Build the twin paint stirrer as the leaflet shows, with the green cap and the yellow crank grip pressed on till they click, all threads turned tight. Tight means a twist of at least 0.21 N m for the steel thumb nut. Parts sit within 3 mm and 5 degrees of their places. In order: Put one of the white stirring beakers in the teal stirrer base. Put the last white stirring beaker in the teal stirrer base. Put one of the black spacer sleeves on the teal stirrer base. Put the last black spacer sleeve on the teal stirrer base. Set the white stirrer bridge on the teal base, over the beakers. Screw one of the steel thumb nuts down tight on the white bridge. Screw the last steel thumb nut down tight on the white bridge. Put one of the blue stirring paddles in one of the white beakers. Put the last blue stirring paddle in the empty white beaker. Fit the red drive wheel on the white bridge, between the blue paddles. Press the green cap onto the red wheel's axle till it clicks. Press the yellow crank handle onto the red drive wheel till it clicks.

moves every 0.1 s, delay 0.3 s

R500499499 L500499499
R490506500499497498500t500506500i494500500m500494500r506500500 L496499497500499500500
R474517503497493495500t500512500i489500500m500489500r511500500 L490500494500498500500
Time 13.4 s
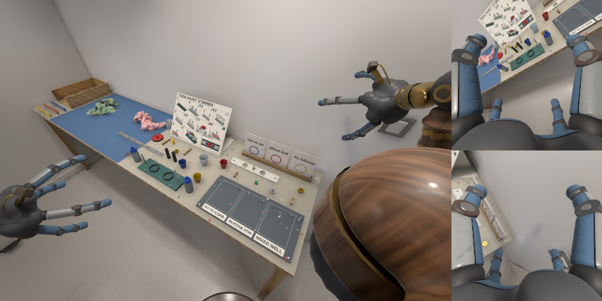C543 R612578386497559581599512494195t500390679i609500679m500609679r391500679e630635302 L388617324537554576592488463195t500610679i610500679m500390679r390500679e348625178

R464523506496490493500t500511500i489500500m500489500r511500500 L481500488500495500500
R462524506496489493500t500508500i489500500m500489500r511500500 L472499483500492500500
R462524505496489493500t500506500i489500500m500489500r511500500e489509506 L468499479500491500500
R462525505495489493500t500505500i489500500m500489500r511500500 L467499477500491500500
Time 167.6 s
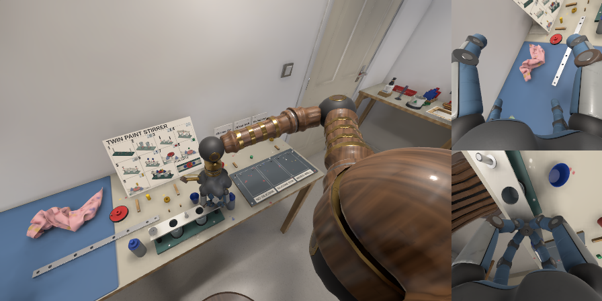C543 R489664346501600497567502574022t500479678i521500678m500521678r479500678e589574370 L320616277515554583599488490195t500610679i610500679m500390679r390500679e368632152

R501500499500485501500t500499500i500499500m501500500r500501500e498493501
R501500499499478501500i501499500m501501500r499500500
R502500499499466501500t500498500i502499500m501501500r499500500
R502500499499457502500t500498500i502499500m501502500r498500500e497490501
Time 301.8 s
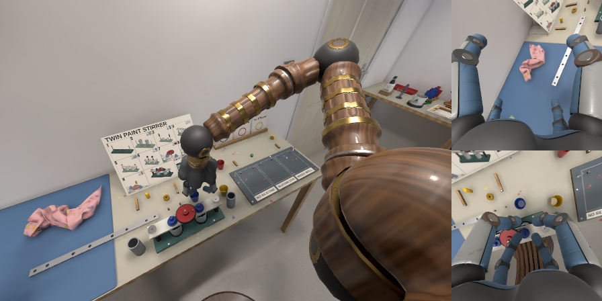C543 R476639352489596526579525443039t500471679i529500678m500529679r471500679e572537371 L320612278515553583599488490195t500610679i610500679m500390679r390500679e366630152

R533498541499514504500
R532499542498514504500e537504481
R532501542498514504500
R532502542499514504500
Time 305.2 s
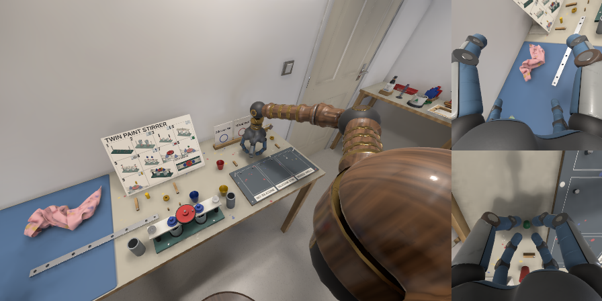C543 R540682438500600500472500404039t500471679i529500678m500529679r471500679e605579362 L320612277515554583599488490195t500610679i610500679m500390679r390500679e366630151

R500501499
R500500499
hold
Rt500502500i498500500m500498500r502500500
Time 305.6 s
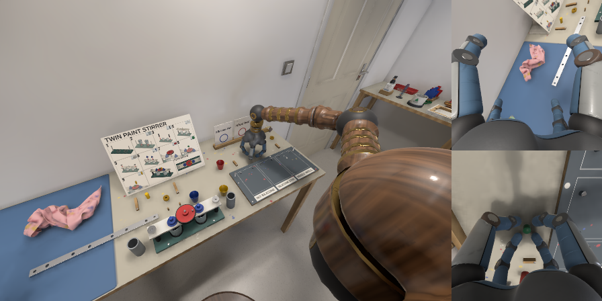C543 R540685438500600500472500404039t500471679i529500678m500529679r471500679e604580362 L320612277515554583599488490195t500610679i610500679m500390679r390500679e366630151

Rt500505500i496500500m500496500r504500500
Rr504500500
Rt500505500i496500500m500495500r505500500
Rt500505500i496500500m500495500r505500500
Ri496500500m500495500r505500500
Rt500505500i496500500m500495500r505500500
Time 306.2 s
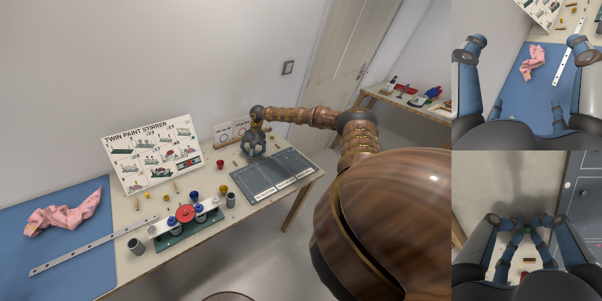C543 R540685438500600500472500404032t500475679i526500679m500526679r474500679e604580362 L320612277515554583599488490195t500610679i610500679m500390679r390500679e366630151

Rt500505500i495500500m500495500r505500500
Rt500505500m500495500r505500500
Rt500505500i495500500m500495500r505500500
Rt500500499i495500500m500500499r505500500
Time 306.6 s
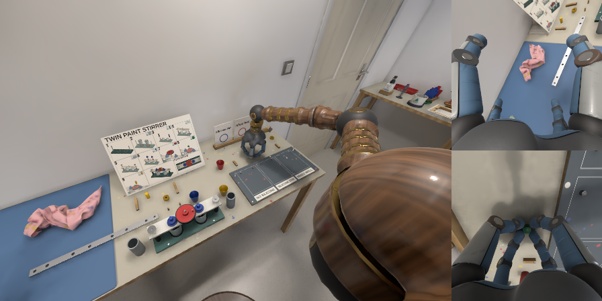C543 R540685438500600500472500404021t500480679i522500679m500521679r479500679e604580362 L320612277515554583599488490195t500610679i610500679m500390679r390500679e366630151

Rt500499499i495500500m500500499r500500499
Rt500511494i486500492m500484491r515500491
Rt500522488i473500480m500470481r529500480
Rt500528482i463500470m500461471r539500470
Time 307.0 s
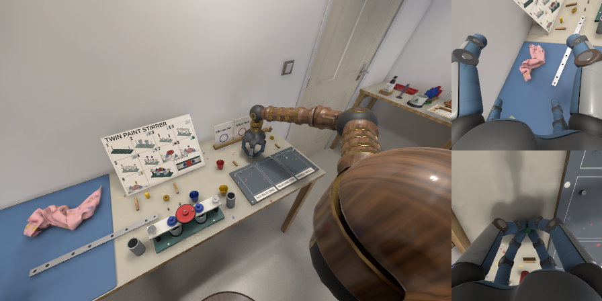C543 R540685438500600500472500404015t500484680i518500679m500518680r483500680e604580362 L320612277515554583599488490195t500610679i610500679m500390679r390500679e366630151

Ri464500472
Rr538499471
hold
Ri465499473
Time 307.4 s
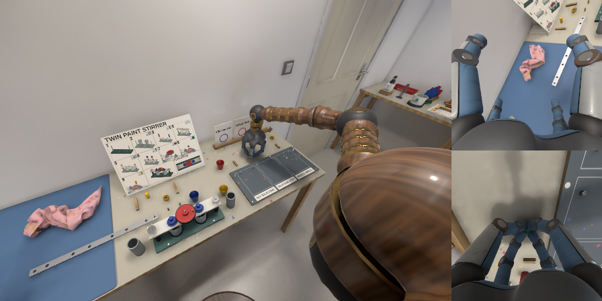C543 R540685438500600500472500404011t500486678i515501678m500517678r484501678e604580362 L320612277515554583599488490195t500610679i610500679m500390679r390500679e366630151

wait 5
R500486499501501501500
R499471497502503501500
R496460491506506503500i466500474m501462472r538500472e516476492
R491455484509510504500e524471486
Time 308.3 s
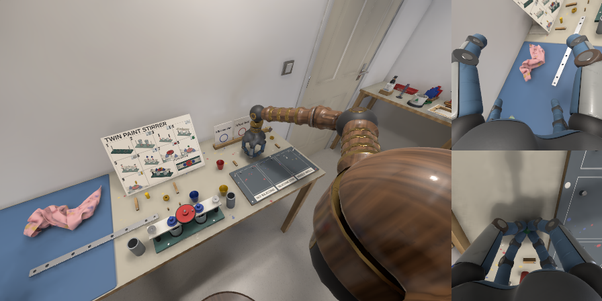C543 R540685437500600500472500404011t500486678i515500678m500516678r484500678e604580362 L320612277515554583599488490195t500610679i610500679m500390679r390500679e366630151

R487457477510512506500e525475483
R482463472509512506500e521481484
R478467469509513507500e518483485
R476473465508514507500e515489487
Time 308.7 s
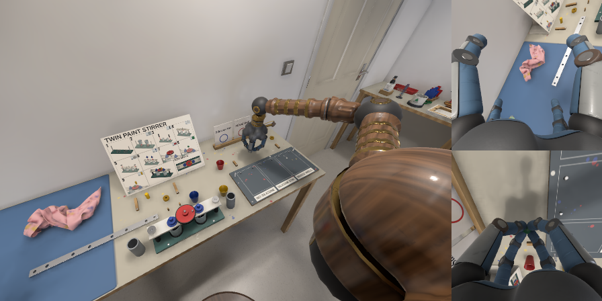C543 R538670434497600509463507408011t500486678i515500678m500516678r485501678e612570357 L320612277515554583599488490195t500610679i610500679m500390679r390500679e366630151

R475476463506514507500e508492492
R473479461503514507500e504494496
R472482460500514506500e497495502
R472483460498514505500
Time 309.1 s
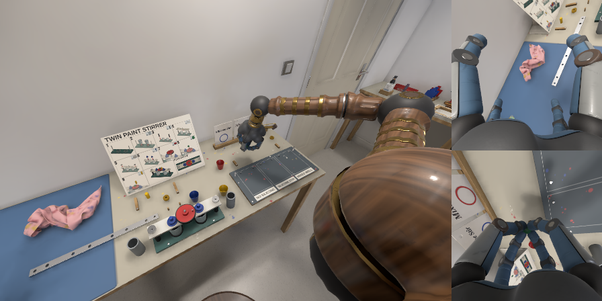C543 R527654420490596526442516420011t500486678i515500678m500516678r485501678e621562350 L320612278515554583599488490195t500610679i610500679m500390679r390500679e366630151

R471486460498513504500t500527481i466500475m500461471
R471488460498513504500
R471489460497514505500e482499514
R471491459497514505500
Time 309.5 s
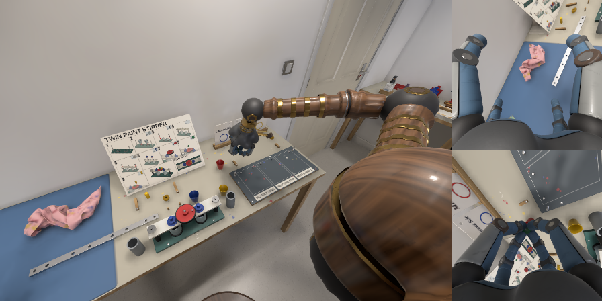C543 R516646405488595530427512433011t500486678i515500678m500516678r485501678e621559350 L319612278515554583599488490195t500610679i610500679m500390679r390500679e366629152

R470493458498514504500
R470494458498514504500
R471495458497514504500e467505521
R471496458497514505500e463504521
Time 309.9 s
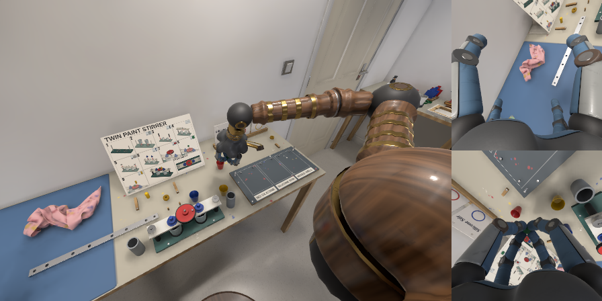C543 R501641385488595530412504452011t500486678i515500678m500516678r485501678e614559356 L320611278515554583599488490195t500610679i610500679m500390679r390500679e366629152

R470497458498514505500
R471498458498514504500
R471500459496514504500
R471501460494514503500e448510517
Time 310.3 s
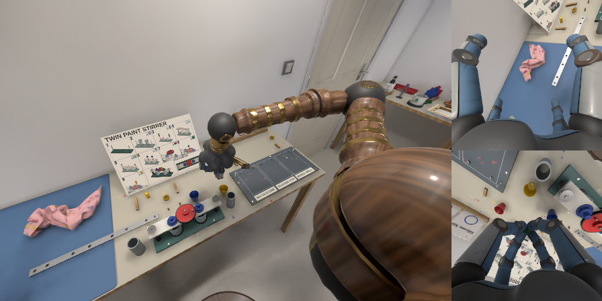C543 R488639366488595530404497472011t500486678i515501678m500516678r485501678e600562365 L320612278515554583599488490195t500610679i610500679m500390679r390500679e366630152

R473502463492514502500e451511514
R475503465490514500500i467500476e453514511
R478505468488514499500e458515507
R480507472488513498500e465517505
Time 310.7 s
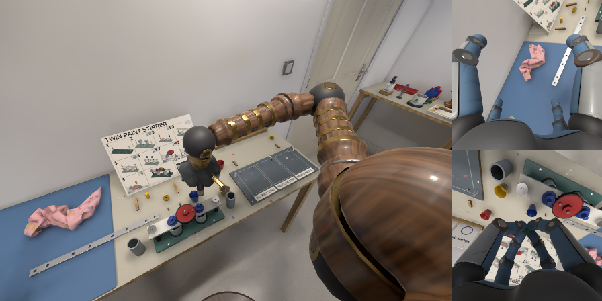C543 R474639349490596526401491494011t500486678i515501678m500516678r485501678e578565374 L320612278515554583599488490195t500610679i610500679m500390679r390500679e366630152

R483508477488512498500e471517502
R487511482488512497500
R492514489491509498500
R497515495495505499500
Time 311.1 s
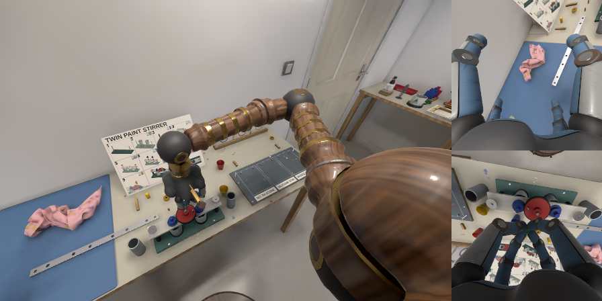C543 R465643335496599511401494516011t500486678i515501678m500516678r485501678e560572378 L320612278515554583599488490195t500610679i610500679m500390679r390500679e367630152

R501510498
hold
hold
hold
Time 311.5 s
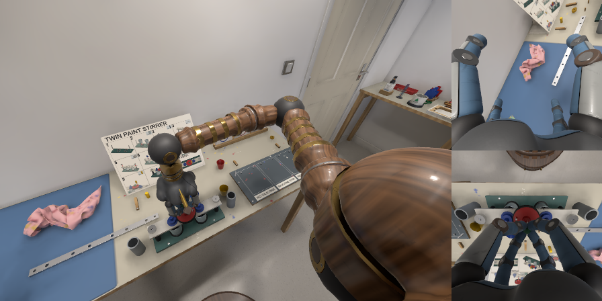C543 R461647330500600500404500528011t500486678i515501678m500516678r485501678e554578378 L320611278515554583599488490195t500610679i610500679m500390679r390500679e366629151

hold
hold
Rt500528480i468500477m500461470r537500472
hold
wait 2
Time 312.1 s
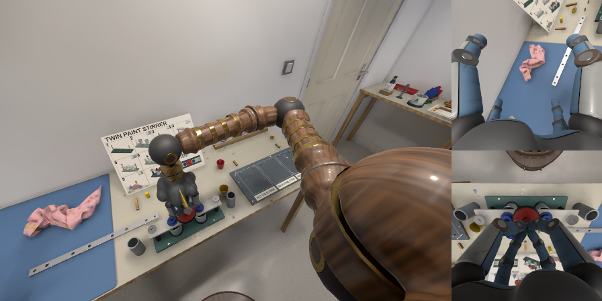C543 R461648330500600500404500528011t500486678i515501678m500516678r485501678e554579378 L320611278515554583599488490195t500610679i610500679m500390679r390500679e366629151

hold
R502499500
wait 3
R501501500
R502503500
R502505500
R502505500
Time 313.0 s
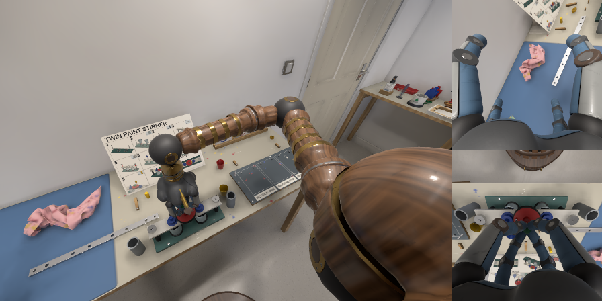C543 R461648330500600500404500528011t500486678i515501678m500516678r485501678e554579378 L320611278515554583599488490195t500610679i610500679m500390679r390500679e366629151

R502505500
R501505500
R501505499i469500478m500460470
R501505499
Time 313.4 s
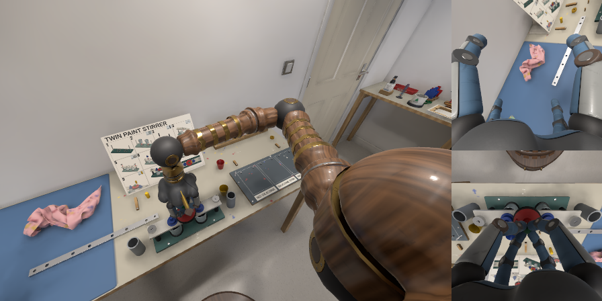C543 R462650331500600500404500528011t500486678i515501678m500516678r485501678e555580378 L320611278515554583599488490195t500610679i610500679m500390679r390500679e366629151

R502505499
R502505500
hold
R501501500
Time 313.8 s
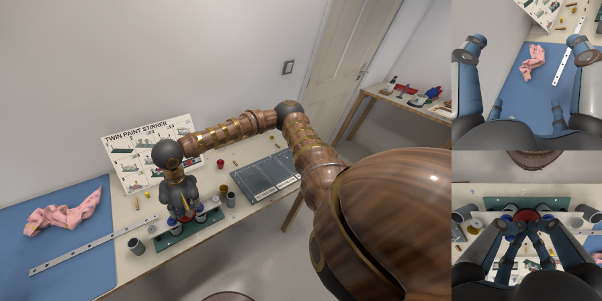C543 R462653331500600500404500528011t500486678i515501678m500516678r485501678e555582377 L320611278515554583599488490195t500610679i610500679m500390679r390500679e366629151

hold
hold
R501502500
R501503500
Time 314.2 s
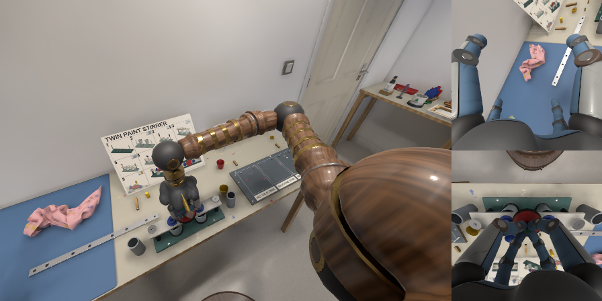C543 R462654331500600500404500528011t500486678i515501678m500516678r485501678e555583378 L320611278515553583599488490195t500610679i610500679m500390679r390500679e366629152

R501505500
R501507500
R502507500
Rt500526483i464499473m500462472r537499472
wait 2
R502503500
R502500500e499497500
R502499500
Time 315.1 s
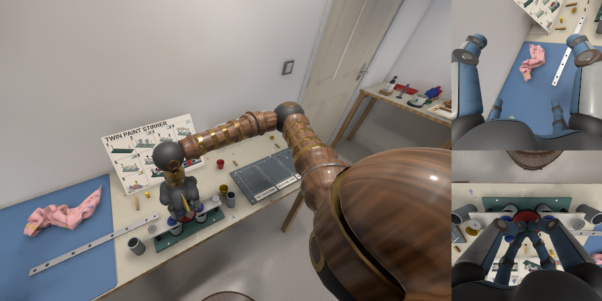C543 R462654331500600500404500528011t500486678i515501678m500517678r485501678e555583378 L320612278515553583599488490195t500610679i610500679m500390679r390500679e366629152

R502499500
R502498500
hold
hold
R502497500
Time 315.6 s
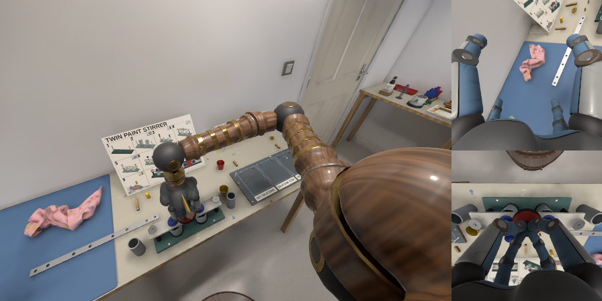C543 R462655331500600500404500528011t500486678i515501678m500517678r485501678e555583377 L320612278515553583599488490195t500610679i610500679m500390679r390500679e367630152

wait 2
R502499500t500514492i480500488m500479488r520499488
Rt500499500i499500500m500499500r501500500
Ri501500500m500501500r499500500
R501500500t500499499i501500499m500501499r499500499
Rt500499499i501500499m500501499r499500499
Rt500498499i502500499m500502499r498500499
Rt500490500i509500500m500509500r491499500
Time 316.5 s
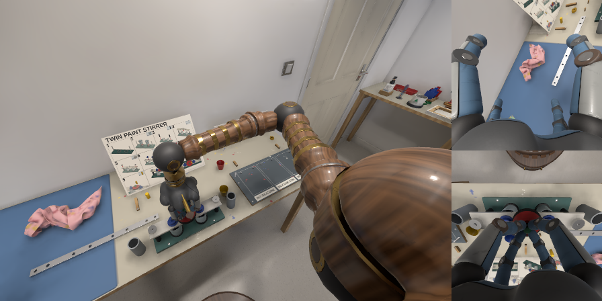C543 R462655331500600500404500528015t500484679i517501679m500519679r483501679e555583377 L320612278515554583599488490195t500610679i610500679m500390679r390500679e367630152

Ri510499500r492499500
Rt500493501i506499501m500505501r494499501
R502495499t500497501i503499501m500502501r496500501
R501483500501500502500t500497500i502500500m500502500r496500500
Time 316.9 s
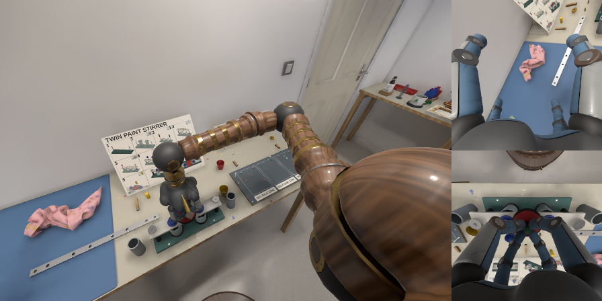C543 R462655331500600500404500528021t500481678i520501678m500522678r480501678e555583377 L320612278515554583599488490195t500610679i610500679m500390679r390500679e366630152

R499473501503500505500r497500500
R494472504507500509500t500498500i501500500
R488477508510500513500e508489501
R481482513511500515500e505492500
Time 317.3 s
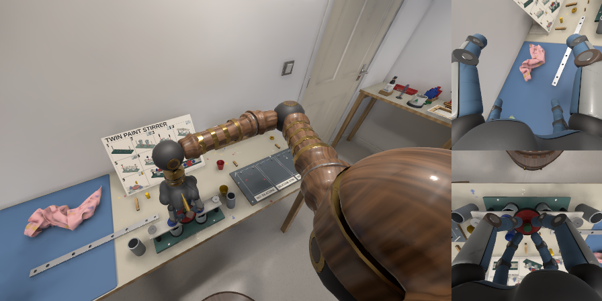C543 R462651331499600501404499528035t500473679i527500679m500527679r473500679e555582377 L320612277515554583599488490195t500610679i610500679m500390679r390500679e367630151

R473485517509501514500e499497500
R465489522506500509500e487498501
R459494526503500505500e477499502
R455499528e471501501 Le499500501
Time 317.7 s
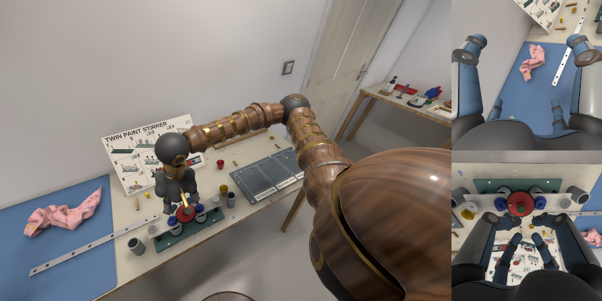C543 R455640335481597514406478526038t500471679i529500679m500529679r472500679e558576378 L320612278515553583599488490195t500610679i610500679m500390679r390500679e366630152

R455502528e469502500
R457508528e468504499
R459515527500500500500e467509498 Le500501502
R460519526498500497500e464509496
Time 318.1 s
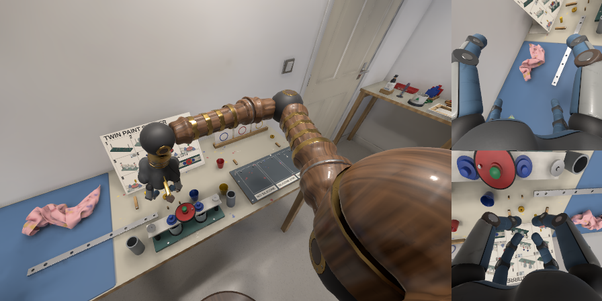C543 R437636346474595519408469525038t500471679i529500679m500529679r472500679e549574378 L320610278515554583599488490195t500610679i610500679m500390679r390500679e366628151

R463525523496500494500e459510494
R468532520493500490500e454513491
R474535516491500488500e452513488
R482539511491500487500e457516486
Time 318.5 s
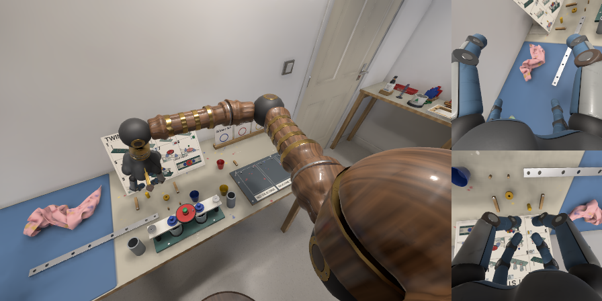C543 R418643358476596517407472526038t500471679i529500679m500529679r472500679e535577377 L320611278515554583599488490195t500610679i610500679m500390679r390500679e366629151

R490540507492500489500e463519486
R496533503495500494500e478517490
R501522500
R502509499
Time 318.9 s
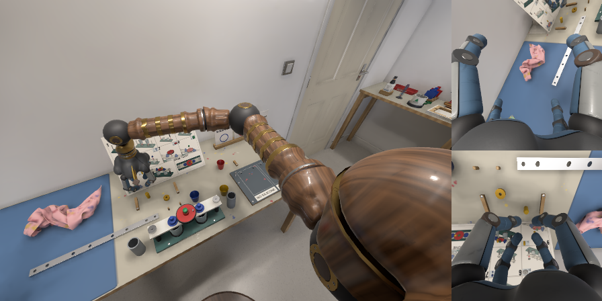C543 R407659365494600504404493528038t500471679i529500679m500529679r472500679e515583372 L320612277515554583599488490195t500610679i610500679m500390679r390500679e367629151

R502502499
hold
hold
R501499500
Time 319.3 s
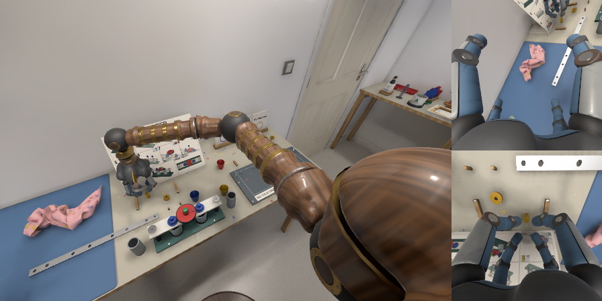C543 R406669366500600499404500528038t500471679i529500679m500529679r472500679e510588370 L320611277515554583599488490195t500610679i610500679m500390679r390500679e367629151

hold
hold
R503508498t500501500i499500500
R503516497t500505500i495500500m500496500r504500500
R503519498
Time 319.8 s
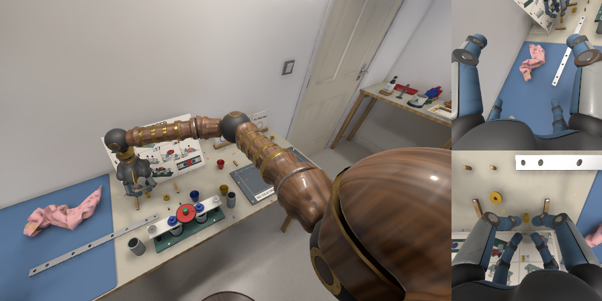C543 R406669366499600500404499528038t500471679i529500679m500529679r472500679e510588370 L320612277515554583599488490195t500610679i610500679m500390679r390500679e367629151

R502517499t500505500i495500500m500496500r505500500
R502513499t500505500i495500500m500495500r505500500
R501508500t500505500i495500500r505500500e495501498
R501504500t500505500i495500500m500495500r505500500e494500498
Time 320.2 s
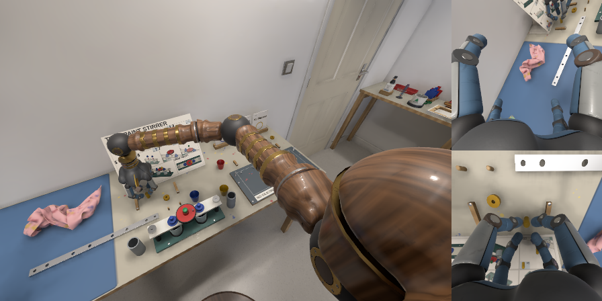C543 R406675365499600500404499528032t500475679i525500679m500526679r474500679e510592369 L320612277515554583599488490195t500610679i610500679m500390679r390500679e367629151

Rt500505500i494500500m500495500r505500500
R502500500500500500500t500505500i494500500m500495500r505500500
Rt500505500i494500500m500495500r505500500
Rt500501499i498500498m500499499r502500499
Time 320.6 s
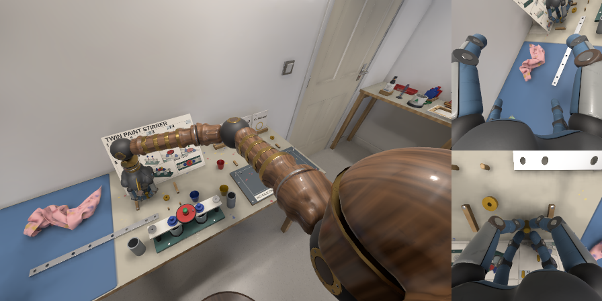C543 R406680365500600500404500528021t500481679i520500679m500522679r479500679e510594369 L320612277515554583599488490195t500610679i610500679m500390679r390500679e367630151

Rt500510494i483500490m500484491r516500491
Rt500520487i470500479m500471480r530500480
Rt500526481i461500470m500462471r538500470
Rt500525482i462500471m500464473r537500471
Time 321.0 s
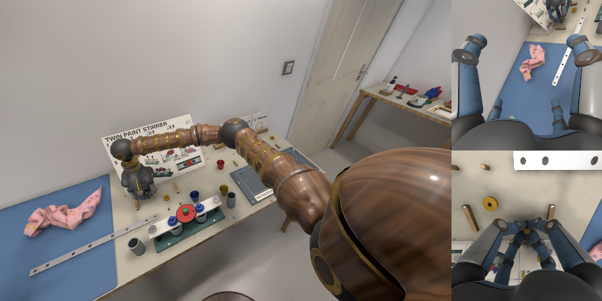C543 R406680365500600500404500528015t500484680i517500680m500519680r482500680e510594369 L320612277515553583599488490195t500610679i610500679m500390679r390500679e367630151

hold
Rt500522485i465500474m499467476r533499475
R501499499t500517490i473500482m499474483r526499483
R501497499
